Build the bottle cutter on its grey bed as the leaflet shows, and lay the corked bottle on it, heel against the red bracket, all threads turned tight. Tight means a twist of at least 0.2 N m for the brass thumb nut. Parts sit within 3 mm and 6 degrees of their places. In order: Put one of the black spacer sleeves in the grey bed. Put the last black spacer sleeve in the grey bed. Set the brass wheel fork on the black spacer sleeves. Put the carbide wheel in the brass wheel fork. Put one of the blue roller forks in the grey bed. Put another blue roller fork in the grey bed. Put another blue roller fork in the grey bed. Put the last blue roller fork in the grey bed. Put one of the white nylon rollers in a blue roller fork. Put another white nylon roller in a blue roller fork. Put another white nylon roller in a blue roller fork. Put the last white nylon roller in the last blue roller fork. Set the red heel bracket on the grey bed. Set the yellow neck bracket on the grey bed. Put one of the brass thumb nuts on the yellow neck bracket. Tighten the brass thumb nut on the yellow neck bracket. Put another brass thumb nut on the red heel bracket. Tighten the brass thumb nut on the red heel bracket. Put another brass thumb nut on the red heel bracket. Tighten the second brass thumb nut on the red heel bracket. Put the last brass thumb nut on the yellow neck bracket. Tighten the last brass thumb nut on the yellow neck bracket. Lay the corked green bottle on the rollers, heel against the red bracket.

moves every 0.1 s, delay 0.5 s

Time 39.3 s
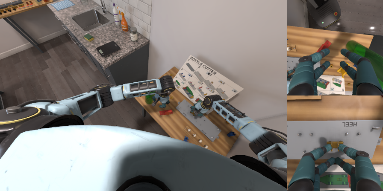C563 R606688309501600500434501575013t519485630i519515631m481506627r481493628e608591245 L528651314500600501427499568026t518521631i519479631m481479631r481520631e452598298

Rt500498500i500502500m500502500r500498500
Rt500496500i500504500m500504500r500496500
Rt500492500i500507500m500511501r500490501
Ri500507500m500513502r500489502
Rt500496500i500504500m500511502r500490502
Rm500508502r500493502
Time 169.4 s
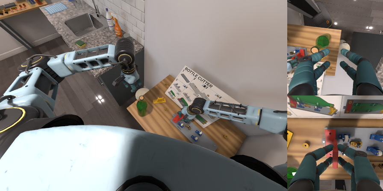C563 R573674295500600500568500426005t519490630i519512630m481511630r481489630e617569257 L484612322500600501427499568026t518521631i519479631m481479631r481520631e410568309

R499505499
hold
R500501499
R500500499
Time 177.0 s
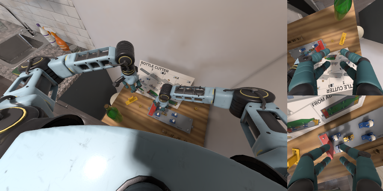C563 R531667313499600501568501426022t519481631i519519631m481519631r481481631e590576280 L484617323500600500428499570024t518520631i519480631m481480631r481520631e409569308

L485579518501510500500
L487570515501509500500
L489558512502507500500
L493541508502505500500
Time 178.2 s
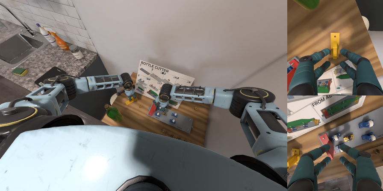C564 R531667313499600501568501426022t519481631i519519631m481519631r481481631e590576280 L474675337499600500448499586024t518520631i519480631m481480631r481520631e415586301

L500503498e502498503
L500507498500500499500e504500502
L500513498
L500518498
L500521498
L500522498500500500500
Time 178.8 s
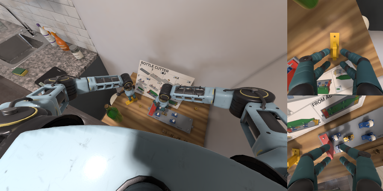C564 R531667313499600501568501426022t519481631i519519631m481519631r481481631e590576280 L474676338499600501448499586024t518520631i519480631m481480631r481520631e415586301

L500519498
L500514498
hold
L500503499
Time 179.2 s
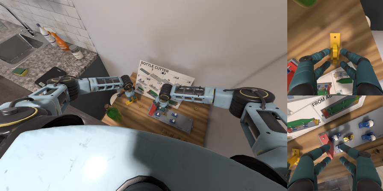C564 R531667313499600501568501426022t519481631i519519631m481519631r481481631e590576280 L474680337500600501449500586024t518520631i519480631m481480631r481520631e417587301

hold
hold
hold
hold
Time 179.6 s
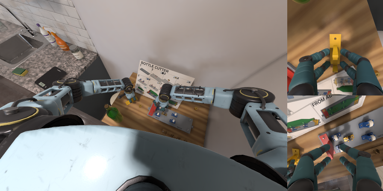C564 R531667313499600501568501426022t519481631i519519631m481519631r481481631e590576280 L473687337500600500449500586024t518520631i519480631m481480631r481520631e420590301

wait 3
Lt500494500i500505500m500505500r500490500
hold
Lt500494500i500505500m500505500r500495500
Lt500495500i500505500m500505500r500496500
Li500505500m500505500
Lt500495498i500507497m500507498r500492497
Lt500490495i500515493m500515493r500484493
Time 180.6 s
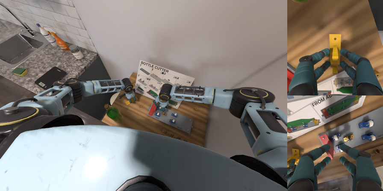C564 R531667313499600501568501426022t519481631i519519631m481519631r481481631e590576280 L473687337500600500449500586022t518519631i519481631m481481631r481519631e420590301

Lt500488494i500517492m500517492r500482491
L500498499t500491496i500514494m500514493r500485493
L500495499
L500490499i500515493m500515493r500485493
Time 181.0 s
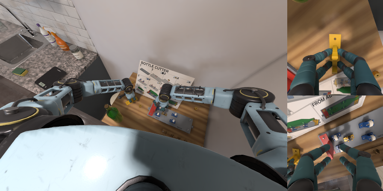C563 R531667313499600501568501426022t519481631i519519631m481519631r481481631e590576280 L473687337500600500449500586009t518512632i519487632m481486631r481512631e420590301

L500485499t500491496r500484493
L500479499
L500474499
L500472499t500490496i500516493m500516493r500483492
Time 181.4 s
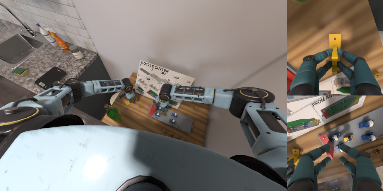C564 R531667313499600501568501426022t519481631i519519631m481519631r481481631e590576280 L473687337500600500449500586007t518511630i519488631m481488631r481510631e420590301

L500473499
L500478499
L500483499
L501489499
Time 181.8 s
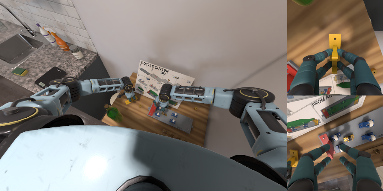C564 R531667313499600501568501426022t519481631i519519631m481519631r481481631e590576280 L473682337500600501448499586007t518511630i519488631m481487631r481510631e418589301

hold
hold
L500498499
hold
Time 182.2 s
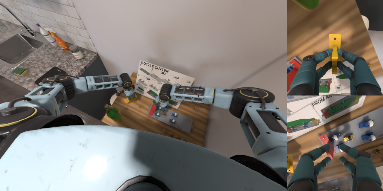C564 R531667313499600501568501426022t519481631i519519631m481519631r481481631e590576280 L473674337500600501448499586007t518511630i519488631m481488631r481510631e414585301

hold
R493500495 L498493502
R484500490 L496486506
R469500482 L492473512
R457500475 L489463517
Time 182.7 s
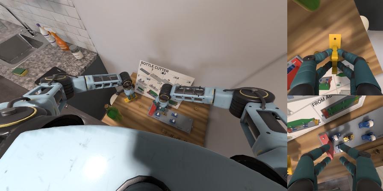C564 R531667313499600501568501426022t519481631i519519631m481519631r481481631e590576280 L473672337500600500449500586007t518511630i519488631m481488631r481510631e413584302

R447500470 L487455521
R445500469 L486454522
R453500473 L488461519
R465499479 L492470514
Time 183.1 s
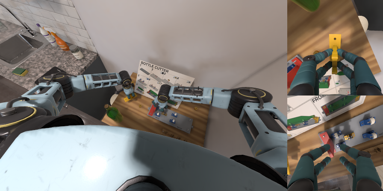C564 R528668312499600501568501426022t519481631i519519631m481519631r481481631e589576281 L472670338500600501448500586007t518511630i519488631m481488631r481510631e413584302

R480499487 L496482508
hold
hold
hold
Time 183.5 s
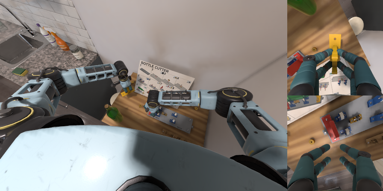C564 R512668303499600501568501426022t519481631i519519631m481519631r481481631e580580283 L468656345500600501448499586007t518511630i519488631m481488631r481510631e409578303

hold
hold
Re502508495
Re505523484
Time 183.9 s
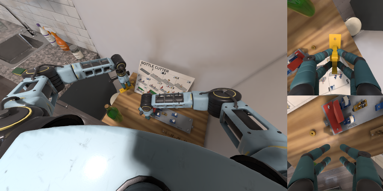C564 R505668299499600501568501426022t519481631i519519631m481519631r481481631e574582284 L467650348500600500449500586007t518511630i519488631m481488631r481510631e408575304

Re506536472
Re503543463
Re498544459
Re493542456
Re487539455
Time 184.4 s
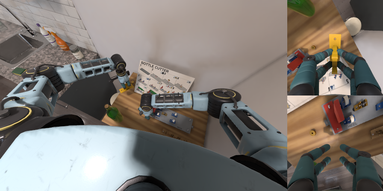C564 R504668299499600501568501426022t519481631i519519631m481519631r481481631e574583283 L467650348500600500449500586007t518511630i519488631m481488631r481510631e408575304

Re482536454
Re481528459
hold
R502501498
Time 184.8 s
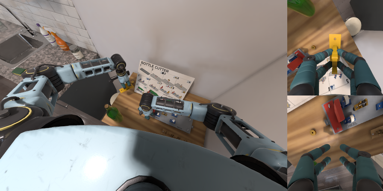C564 R504667299499600500568501427022t519481631i519519631m481519631r481481631e575595273 L467650348500600500449500586007t518511630i519488631m481488631r481510631e407575304

hold
hold
hold
hold
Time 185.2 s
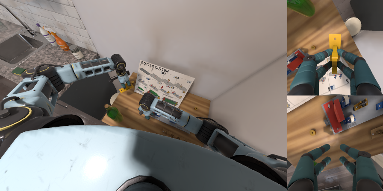C563 R504667299499600500568501426022t519481631i519519631m481519631r481481631e570607259 L467650349500600500449500586007t518511630i519488631m481488631r481510631e408575304

B500500499
B499500494
R501499499 B497501486
Lt500491496i500515493m500516492 B495501478
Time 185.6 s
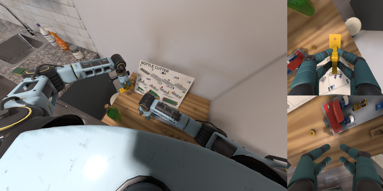C563 R505668299499600501568501426022t519481631i519519631m481519631r481481631e569609256 L467650349500600500449500586007t518511630i519488631m481488631r481510631e408575304

B493501470
B492501462
B491502455
B489502448
Li500516492m500517492r500483491 B487503442
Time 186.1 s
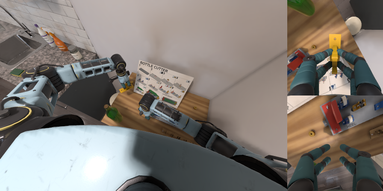C564 R505668299499600501568501426022t519481631i519519631m481519631r481481631e569609256 L467650348500600500449500586007t518511630i519488631m481488631r481510631e408575303

B486503436
B486503431
Lt500490496r500482491 B485503426
Li500517492m500518491 B484504422
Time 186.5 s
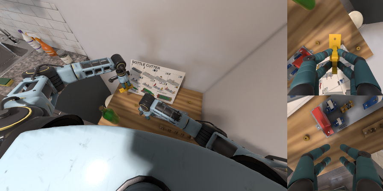C563 R505668299499600501568501426022t519481631i519519631m481519631r481481631e569609256 L467650348500600500449500586007t518511630i519488631m481488630r481510631e408575304

B483504420
B482504418
B482504416
B482504415
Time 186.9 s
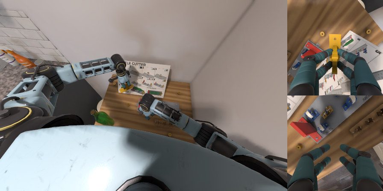C563 R505668299499600501568501426022t519481631i519519631m481519631r481481631e569609256 L467650348500600500449500586007t518511630i519488630m481488630r481510630e408575304

B483504416
B483504418
B483504420
B483504422
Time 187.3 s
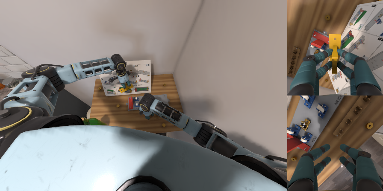C564 R505668299499600501568501426022t519481631i519519631m481519631r481481631e569609256 L467650348500600500449500586007t518511631i519488630m481488630r481510630e407575303

B484503425
B486503430
B487503435
B487503441
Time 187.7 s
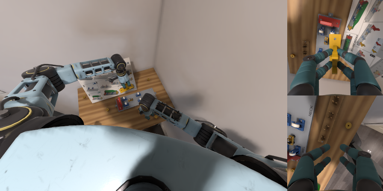C563 R505668299499600501568501426022t519481631i519519631m481519631r481481631e569609256 L467650349500600500449500586007t518511631i519488630m481488630r481510630e407575304

B488502447
B490502454
B492502461
B494501469
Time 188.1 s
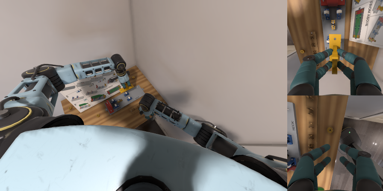C563 R505668299499600501568501426022t519481631i519519631m481519631r481481631e569609256 L467650349500600500449500586007t518511631i519488630m481488630r481510630e408575304

B495501476
B497500485
B499500493
hold
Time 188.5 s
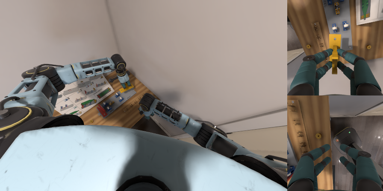C563 R505668299499600501568501426022t519481631i519519631m481519631r481481631e569609256 L467650349500600500449500586007t518511631i519488630m481488630r481510630e408575304

hold
hold
hold
hold
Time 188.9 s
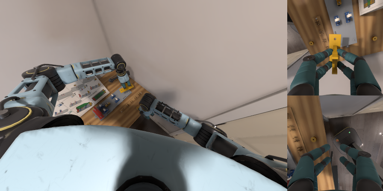C563 R505668299499600501568501426022t519481631i519519631m481519631r481481631e569609256 L467650349500600500449500586007t518511631i519488630m481488630r481510630e408575304

L501496499
L500494499500502500500
L499494502500506500500
L497497504500513500500
